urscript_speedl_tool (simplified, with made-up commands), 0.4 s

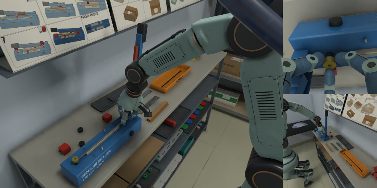R -55 560 650, -22 96 20, -94 -15 -30, 21, tips 0 -18 147, 16 9 147, -17 9 147. Base. Camera 1489, 1 57 82, 100 -1 0

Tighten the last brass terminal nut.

speedl(in_tool([0.001, 0.000, 0.000, 0.09, -0.06, 0.34]), a=5)
rq_move(254)
set_thumb([0.000, 0.025, -0.013])
set_index([-0.034, -0.019, -0.020])
set_middle([0.034, -0.020, -0.020])
set_base([0.000, 0.000, 0.000])
